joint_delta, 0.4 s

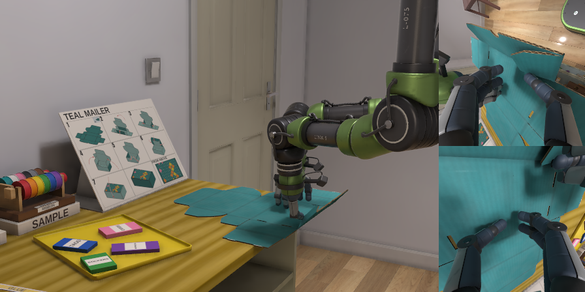R joints -16 6 77 -13 -83 -78, 479 -61 25, -2 46 -89, -12 88 46, 18, tips 0 -17 144, 12 18 146, -12 18 146. L joints -20 -8 93 6 -85 -57, 393 2 52, 12 -70 -70, -19 68 -71, 35, tips 0 30 147, 12 -23 147, -12 -22 147. Torso joints 801. Base. Camera -248 1217 478, 59 -78 -20, -80 -60 1

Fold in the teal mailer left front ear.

R499500485502513503534t500466504i500500500m500500500 L604487552484503372508t500502499i500494500m500494500 T499 B500500500
